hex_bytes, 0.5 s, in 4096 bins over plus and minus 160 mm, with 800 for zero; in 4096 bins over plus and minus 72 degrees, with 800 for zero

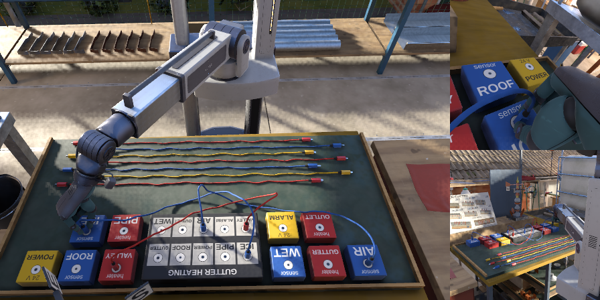R -373 776 384, 11 97 -21, -80 -4 -60, 0, tips 13 39 121, 16 63 122, 7 32 70, -7 29 64, -17 31 56. Base. Camera 849, 0 77 64, 100 0 0

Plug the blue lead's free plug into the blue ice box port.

6D68025398077FB7FAFCF80B7A88067F684680580080782E8087F58237FA7FF820800800800
